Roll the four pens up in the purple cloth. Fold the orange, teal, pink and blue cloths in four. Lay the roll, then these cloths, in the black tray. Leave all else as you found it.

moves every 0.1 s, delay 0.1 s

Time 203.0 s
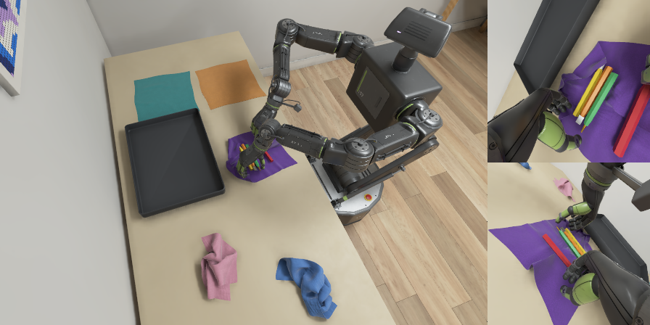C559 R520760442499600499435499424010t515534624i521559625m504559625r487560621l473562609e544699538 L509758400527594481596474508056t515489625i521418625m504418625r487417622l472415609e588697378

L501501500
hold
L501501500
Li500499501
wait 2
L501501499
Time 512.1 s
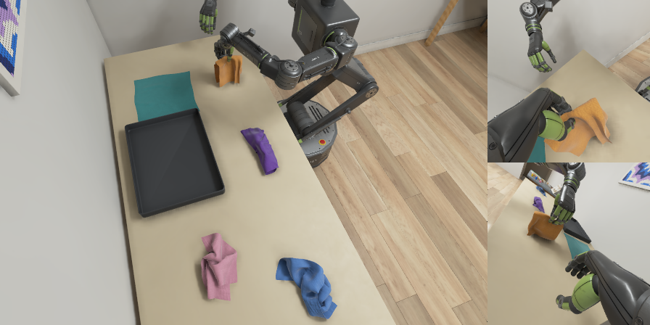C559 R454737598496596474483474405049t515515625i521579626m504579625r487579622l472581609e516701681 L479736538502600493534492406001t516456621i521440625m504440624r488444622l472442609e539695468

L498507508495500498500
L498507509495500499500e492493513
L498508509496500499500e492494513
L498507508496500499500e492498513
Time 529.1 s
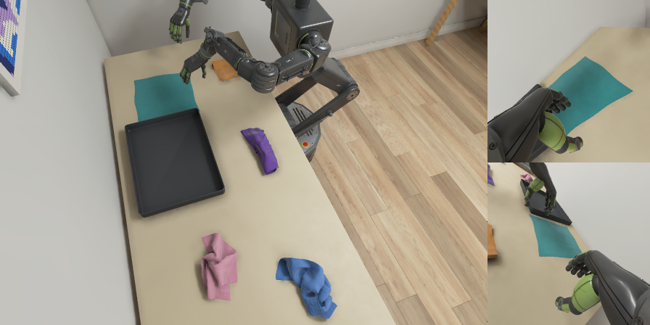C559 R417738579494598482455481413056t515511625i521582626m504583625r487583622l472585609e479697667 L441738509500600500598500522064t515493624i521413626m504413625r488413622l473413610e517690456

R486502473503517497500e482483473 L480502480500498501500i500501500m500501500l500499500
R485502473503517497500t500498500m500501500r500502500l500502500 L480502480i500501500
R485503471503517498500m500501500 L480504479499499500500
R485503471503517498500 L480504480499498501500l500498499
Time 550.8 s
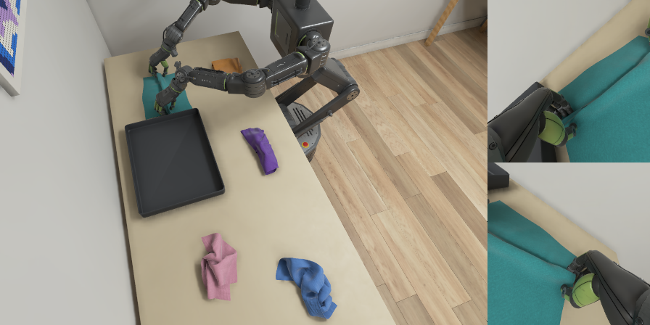C559 R392759536498600494404497473013t516537621i521564624m504566624r487566622l473568609e458696609 L409761482498600500596502527017t516465622i521435624m504431624r488432622l473430609e508705466

Rt499496502r500498500l500498500 Lt499504502i500500501r500504500l500504500
Rt499495502i500502501r500498500l500498500 Lt499505502i500499501m500501501r500503500
Rt499496502m500500502r500497500l500497500 Lt499505501r500502500l500503500
Rt500496501m500500501r500498500l500499500 Lt500505501i500498501l500501500
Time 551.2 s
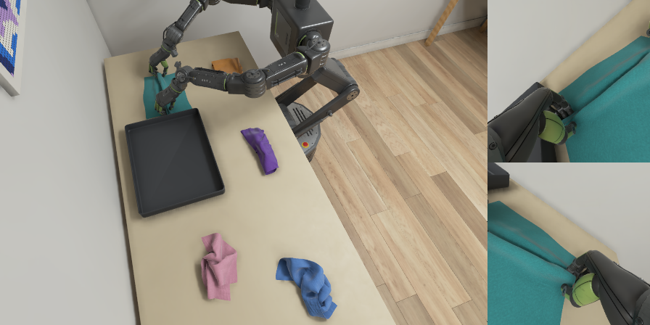C559 R392759536498600494404497473012t516536622i521563624m504565624r487563622l473565609e458696609 L410761482497600499596503527014t516464622i521437624m504433624r488437622l473435609e508705466

Rt500495501r500502500l500502500 Lt500507502i500497501m500499501r500498500l500498500
Rt499493501i500502501m500502501r500505500l500505500 Lt500508502i500496501m500498501r500494500l500494500
Rr500505500l500505500 Li500495501r500494500l500494500
Rt499493502 Lt499508501m500498500
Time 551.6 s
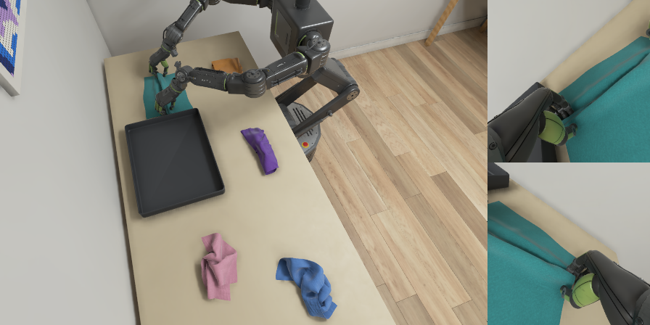C559 R392759536498600494404497473018t515532623i521565625m504564624r487565622l473567609e458696609 L410760482497600500596503527020t516469623i521434625m504433625r488433622l473431609e508705466

Rt499494502i500501500 Lt499509501i500496500m500498500l500498500
Rt499494502m500503502 Lt499509501m500498501
Rt499493502 Lt499509501
Rt500497501m500502501r500496500l500496500 Lt500505501r500503500l500503500
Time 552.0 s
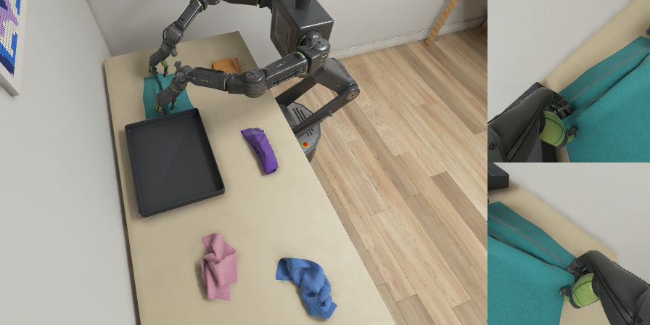C559 R392759536498600494404497473021t515530624i521566625m504565625r487566622l473569609e458696609 L410760482498600500596502527026t515472623i521431625m504432625r488432622l473429609e508705466

Rt500504499i500497499m500499500r500494500l500494500 Lt501495499i500504499m500501499r500505500l500505500
Rt501509497i500495499m500498499 Lt501486497i500508498m500503499
Rt501510497i500494499 Lt502480495i500511498m500505499
Rt501510497m500498499
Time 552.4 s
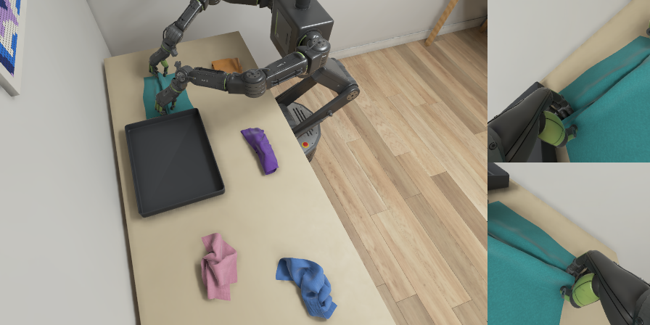C559 R392759536498600494404497473012t516536622i521562624m504564624r487560622l473563609e458696609 L410761482498600500596502527012t516463621i521437624m504435624r488436622l472434609e508705466

Rt501512496i500494498m500497500 Li500505499m500503500r500502500l500502500
Rt501511496i500494498m500497500l499499500 Lt500495499i500504499m500503500r500503500l500503500
Rt500510497r500499500 Lt500499500l500503500
Rt500506498m500498500l500498500 Lt500501501i500502500m500501501r500502500l500503500
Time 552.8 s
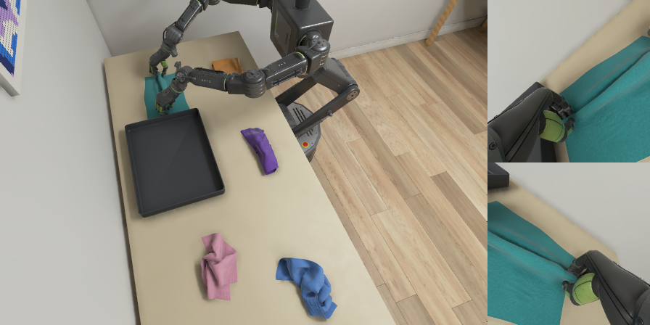C559 R392759536498600494404497473002t517543620i521558624m504561623r487560622l472562609e458696609 L409761482498600499596503527001t517456620i521440623m504438623r488438622l472436609e508705466

Rt500507498i499495499r500498500 Lt500499500i500503500m500501501r500502500
Rt500508497m500497500 Ll500502500
Ri499494498l500499500 Lt500494498i499505499m500502500r500502500
Rt500509497i500493498m500497500r500499500l500499500 Lt500493497i499506498m500503499l500502500
Rr500499500l500498500 Lr500502500
Lt501492497i500507498
Rt500510496m500497500r500499500 Lm500502500
Ri500492498r500499500
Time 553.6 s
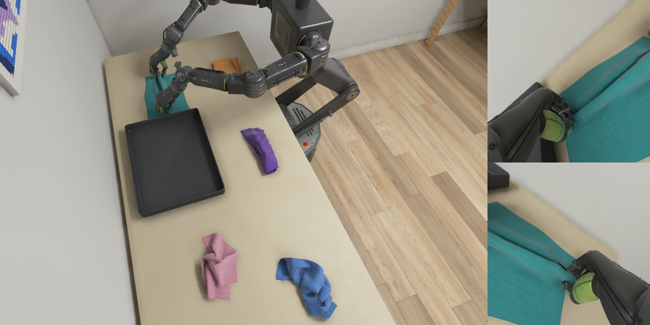C559 R392759536498600494404497473001t517543621i521558625m504559624r487557622l473559609e458696609 L410761482497600500596503527000t517456620i521441624m504441624r488443622l472441609e508705466

Lm500503500r500501500l500501500
Rr500499500l500499500 Li499508498
Rt500511496i499492497m500496499r500499500
Lt500491497r500501500l500501500
Rr500499500l500499500 Lm500503499
Ri499491497 Lt501490497i500508497r500501500l500501500
Li500509497r500502500l500501500
Ri500491497 Lt501490496
Lm500504499l500501500
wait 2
R502502501 L502502500
R502500501 L502500500t501489496
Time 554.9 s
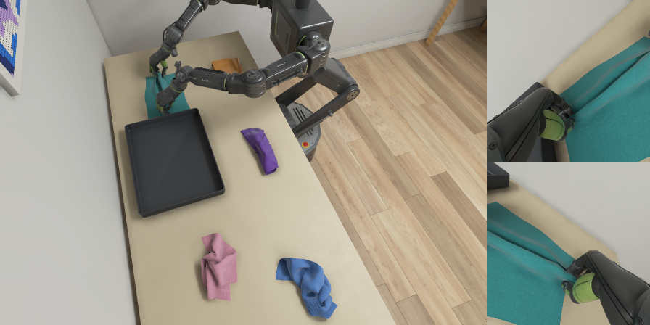C559 R392759536498600494404497473001t517543622i521558625m504559624r487555622l473557609e458696609 L410761482497600500596503527000t516456621i521441625m504442624r488445622l472444609e508705466

R501496501 L501497500
R501493501r500499500 L502493500i499510497
R501490501t500512495 L502490501r500501500l500501500
R501489502m500496499 L502488501i500511496m501504498
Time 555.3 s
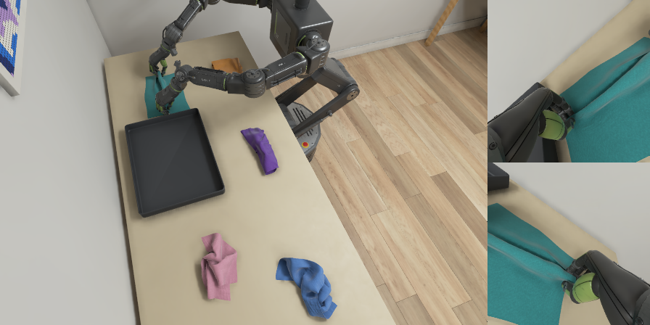C559 R392758536499600494404497473000t517543622i521558625m504558624r487555622l473557609e458695610 L410759482498600500596502527000t516456622i521441625m504442625r488446622l472444609e508705466

R501488502 L502488501t501489495i500511496m501505498
R501487501l500499500e501493499 L501488501
R500484502i499490497e501491499 L501485503500499501500
R500482503 L501481504
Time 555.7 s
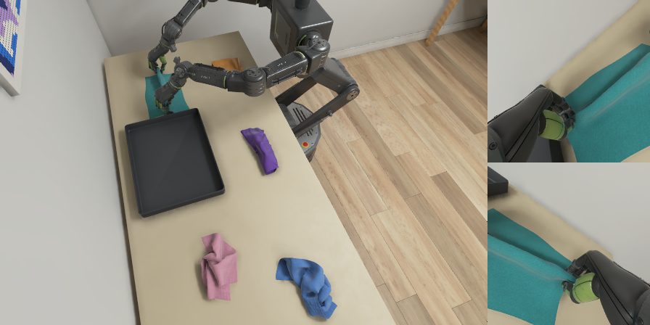C559 R392753536499600494404497473000t517543622i521558625m504558624r487554622l473557609e458692611 L410754482498600500596502527000t517456622i521441625m504443625r488446622l472445609e508702465

R500480505500499501500 L502479505
R501480505500498501500t500513495m501496499r500499500 L502480506499499501500
R501479505 L502480506
R500480506499499501500l500499500 L502480507500499501500e499489503
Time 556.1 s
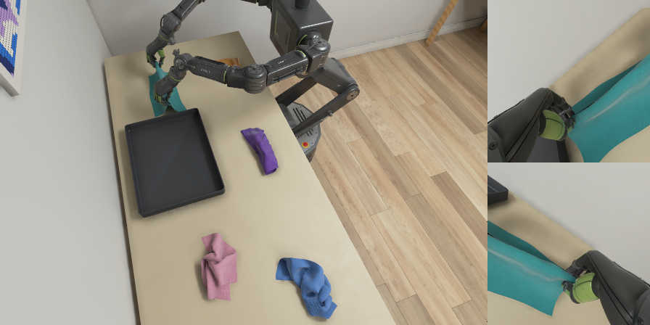C559 R392743539498600494404496471000t517543622i521558625m504557625r487554622l473556609e459688614 L410745485496600499596504529000t517456622i521441625m505443625r488446622l472445609e508698465

R500481507499499501500i500489496m500496498 L503481508500499501500e499488503
R500481507500498501500 L503481508500498501500e500489503
R501482508500498501500i499489496r500499500 L503482508
R501482508 L503483508500499501500
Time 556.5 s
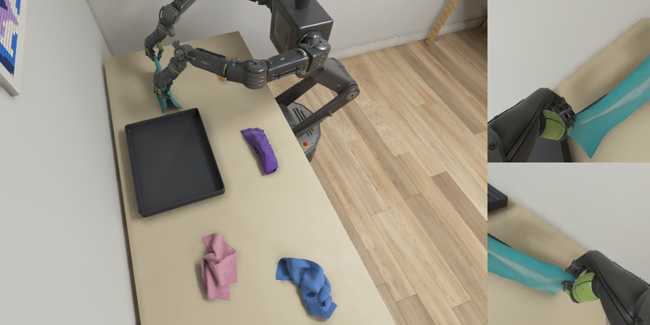C559 R391736542497600494405495469000t517543622i522558625m504557624r487553622l473555609e460684617 L411737488495600499595505531000t517456622i521441625m505443625r488446622l472445609e508692466

R502484509500499501500 L503484509500499501500
R502486509 L504484510500499501500
R502486510500499501500 L505485512501499501500
R502487510499498500500 L505487511501499501500
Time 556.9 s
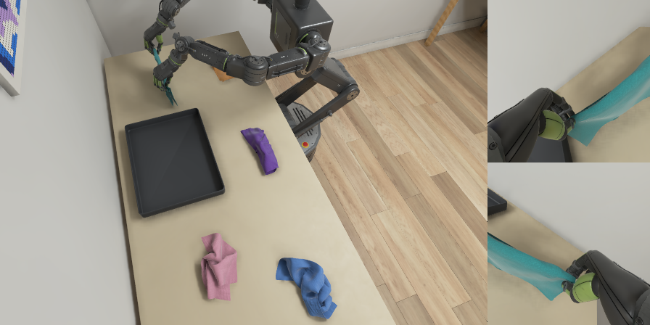C559 R392730546495600493406494468000t517543622i520558625m504557624r487552622l473555609e461682622 L412731492494600499594506532000t517456622i521441625m505443625r488446622l472445609e508689467

R503489509e503494508 L504489509
R503492507500499500500e502495505 L503492507500499500500
R502495503
L501498501
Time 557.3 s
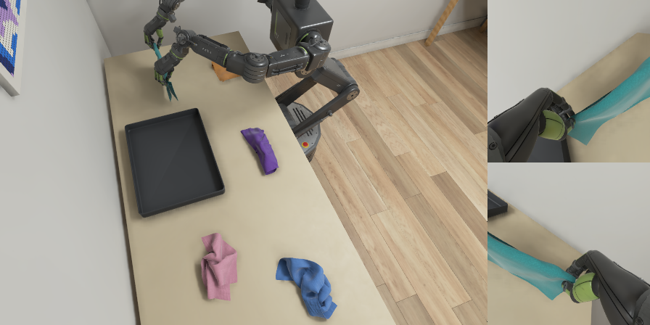C559 R392726549496600493406493466000t517543622i520558625m504557624r487552622l473555609e462680625 L413728495493600499594507534000t517456622i521441625m505443625r488446622l472445609e508688468

L501499500
hold
hold
R501499500500500501500
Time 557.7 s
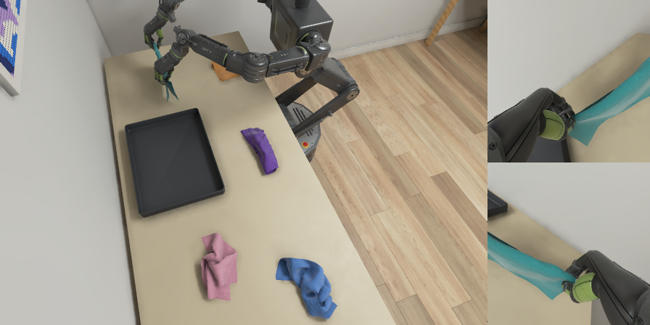C559 R392727548496600493406494466000t517543622i520558625m504557624r487552622l473555609e462680625 L413728495493600499594507534000t517456622i521441625m505443625r488446622l472445609e508688468

hold
hold
hold
hold
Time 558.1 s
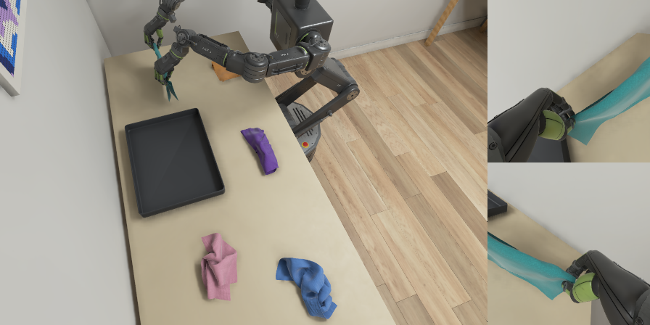C559 R392727548495600493406493466000t517543622i520558625m504557624r487552622l473555609e462680625 L413728495493600499594507534000t517456622i521441625m505443625r488446622l472445609e508688468

hold
hold
hold
hold
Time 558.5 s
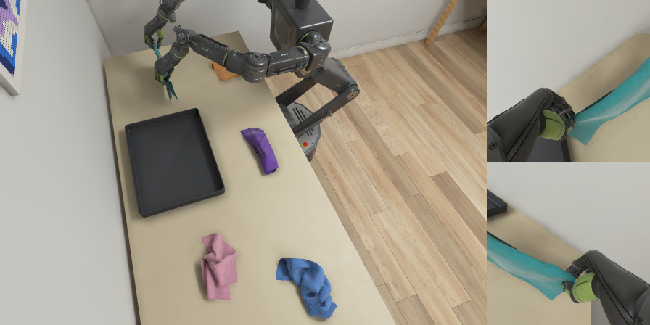C559 R392727548495600493406493466000t517543622i520558625m504557624r487552622l473555609e462680625 L413728495493600499594507534000t517456622i521441625m505443625r488446622l472445609e508688468

hold
hold
hold
hold
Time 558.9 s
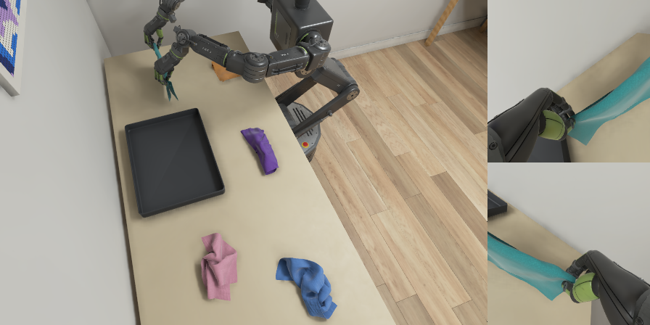C559 R392727548495600493406493466000t517543622i520558625m504557624r487552622l473555609e462680625 L413728495493600499594507534000t517456622i521441625m505443625r488446622l472445609e508688468

hold
hold
hold
hold
hold
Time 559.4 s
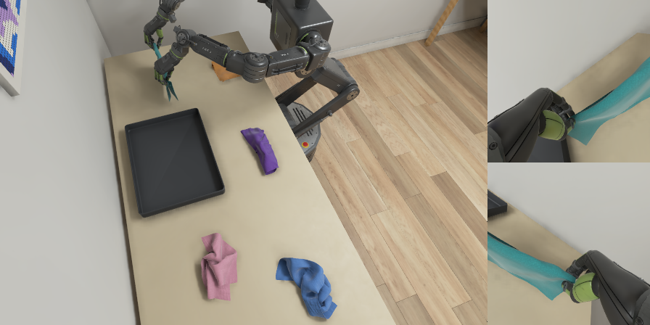C559 R392727548495600493406493466000t517543622i520558625m504557624r487552622l473555609e462680625 L413728495493600499594507534000t517456622i521441625m505443625r488446622l472445609e508688468

hold
hold
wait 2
R502501500 L502501500
R503504500 L502504500
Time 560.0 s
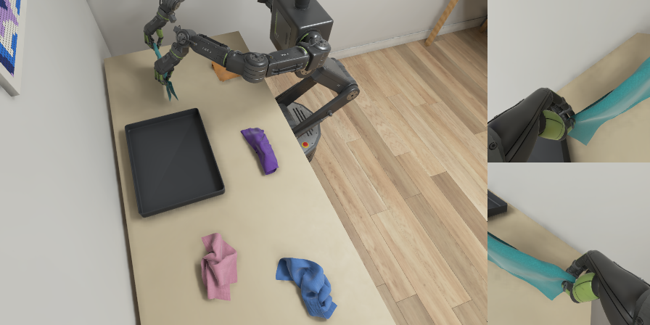C559 R392727548495600493406493466000t517543622i520558625m504557624r487552622l473555609e462680625 L413728495493600499594507534000t517456622i521441625m505443625r488446622l472445609e508688468

R504507501 L504508501
R505509502 L505510501
R507509503 L507510502
R509508503 L508508502
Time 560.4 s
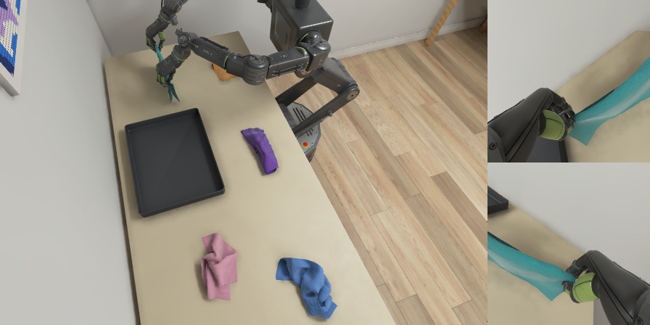C559 R394731549495600493406493466000t517543622i520558625m504557624r487552622l473555609e461682626 L414732496493600499594507534000t517456622i521441625m505443625r488446622l472445609e509689467

R511507503 L511507503500500501500
R513505504 L513505504
R513503505499500501500 L514504505500500501500e506498493
R514503505499500502500 L514503505
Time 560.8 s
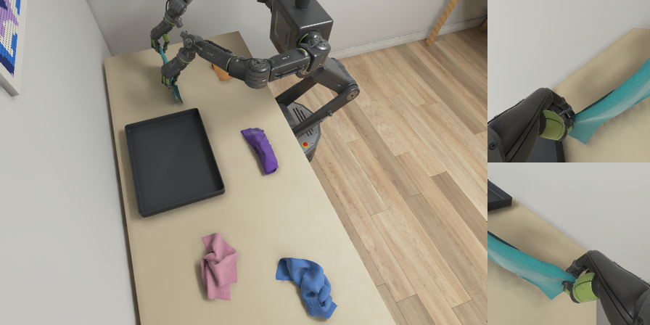C559 R398734551495600493406493466000t517543622i520558625m504557624r487552622l473555609e462682630 L419735497492600499594508534000t517456622i521441625m505443625r488446622l472445609e511691464

R514504505e503497509 L514503505499500502500
R514505504500500502500 L514505504499500502500
R514506504499500503500 L513507505499500502500
R513509504499500503500 L512509504499500503500
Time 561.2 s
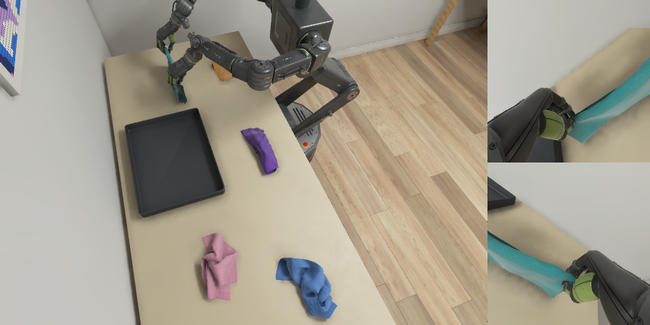C559 R404737553491599492407489466000t517543622i520558625m504557624r487552622l473555609e463682635 L425738499489599498594511534000t517456622i521441625m505443625r488446622l472445609e513690460

R512510504499500503500 L512510504499500503500
R512511503498500503500 L511511504499500504500
R511511504498500504500 L511512504499500504500
R511511504499500504500 L511512504498500504500
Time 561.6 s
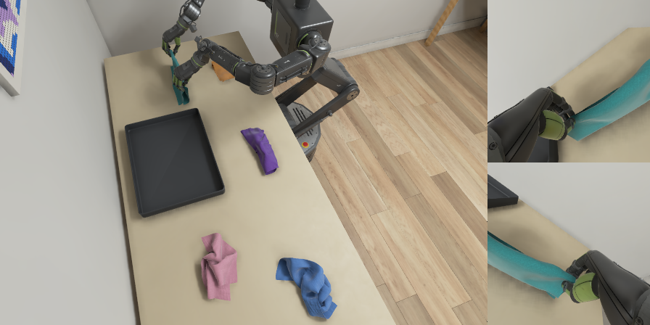C559 R408741554487599489407484467000t517543622i520558625m504557624r487552622l473555609e464684639 L429742501484599496593517533000t517456622i521441625m505443625r488446622l472445609e515692457

R511511504499500504500 L511511503498500504500
R511511503498500505500 L511511503498500504500
R511511503498500505500 L511512504498500505500
R511511504498500505500e501507506 L511512504499500505500e502506498
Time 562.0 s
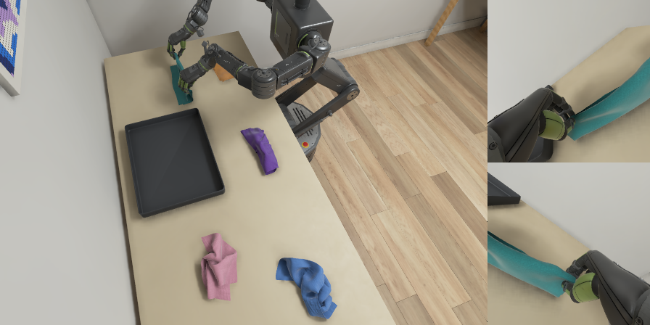C559 R412747556480597487409476467000t517543622i520558625m504557624r487552622l473555609e465688643 L433748502478597494592523533000t517456622i521441625m505443625r488446622l472445609e517695455

R511511504498500505500 L511511503499500505500
R511510504498500505500 L511511503498500504500
R511510504499500504500 L511511504498500504500
R510510504499500504500 L510510504498500504500
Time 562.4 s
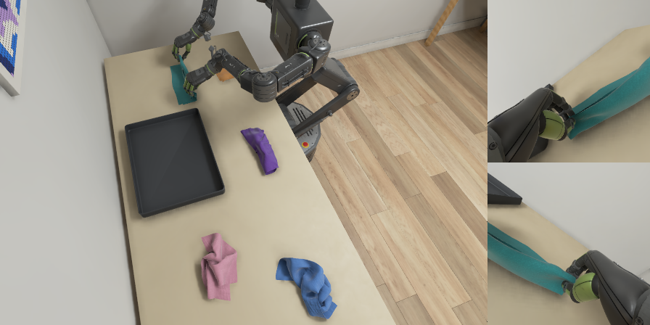C559 R417753557472595484411468467000t517543622i520558625m504557624r487552622l473555609e466693647 L438754504470595491589531532000t517456622i521441625m505443625r488446622l472445609e518700454

R510509504499500504500 L510509503498500504500
R511507503499500503500 L511507503499500504500
R511505503499500502500 L511506504
R510504503499501502500 L510505504499500501500
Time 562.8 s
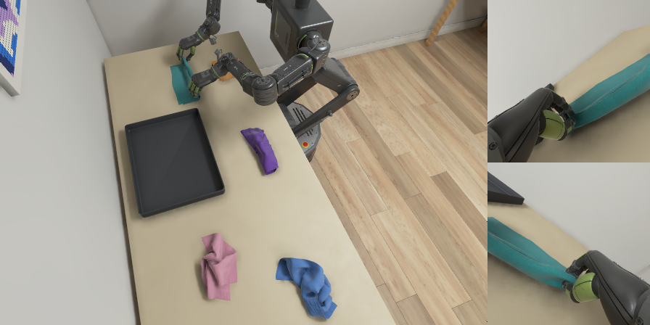C559 R421756559468593483413464468000t517543622i520558625m504557624r487552622l473555609e466697649 L442757506465593490588536531000t517456622i521441625m505443625r488446622l472445609e518703453

R509503503 L508503503
R507502503 L508502502
R506500502 L507501502
R505500501 L505500501e499498501
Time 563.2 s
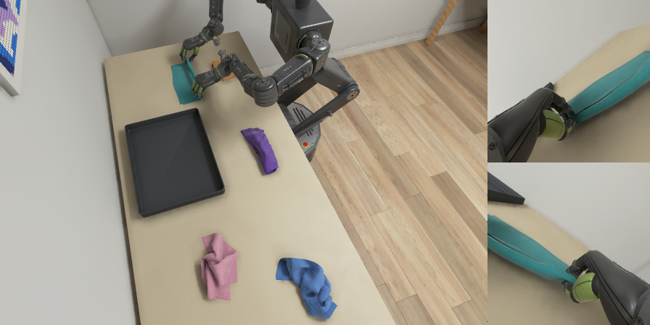C559 R424757560467593482413463469000t517543622i520558625m504557624r487552622l473555609e467698650 L445759507465593489587537531000t517456622i521441625m505443625r488446622l472445609e518704453

L503500501
hold
R501499500
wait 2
R501498500501500498500t500510496i500491497m500497499 L501499499501500498500t500491497i499510497m500503499
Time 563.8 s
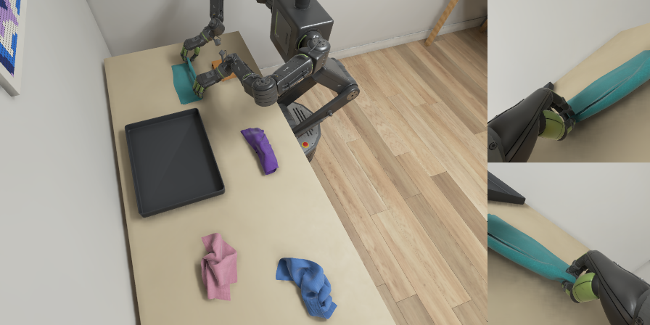C559 R424758560467593483413463469000t517543622i520558625m504557624r487552622l473555609e467698650 L445759507465593489588537531000t517456622i521441625m505443625r488446622l472445609e518704453

R502498500502500495500t500508497i500492497 L501498499502500495500t500492497i499509497
R503497500503499492500t499504498i500494498m500499499r500503500l499502500e500488497 L501497500503500493500t500497499i500506498m500501499r500498500l500498500
R503497500504499491500t499494501i500501499m500503500r500508500l499507500 L502497500504500491500t499506501i500500499m500497500r500493500l500493500
R503497500504500491500t498487502i500506500m500507501r501508499l500508500 L502498500504500491500t499514502i500494500m500493500r500489500l500491500
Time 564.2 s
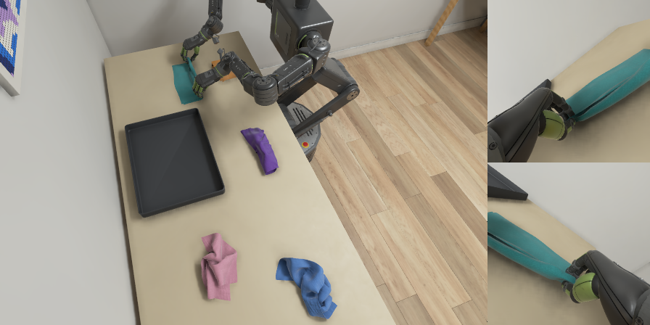C559 R425757561477596486409473467002t516541622i521558625m504558624r487555622l472557609e467694649 L446758507475596493591526532001t516458622i521442625m504442625r488444622l472442609e519702453

R503498500503500491500t498487502r500508500l500509500 L503498500503500492500t498514502r500492500l500492500
R503498501503500492500t499487501i500509500m500508500r500509500l500509500 L503497500503500492500t499513502i500491501m500492501r500491500l500491500
R504498502503500492500t500493500i500505500m500504500l500507500 L504497501503500492500
R505498501503500493500t500494500i500506500m500506500r500508500l500507500 L504498501503500493500t500506500i500494500m500494500r500494500l500493500e499492502
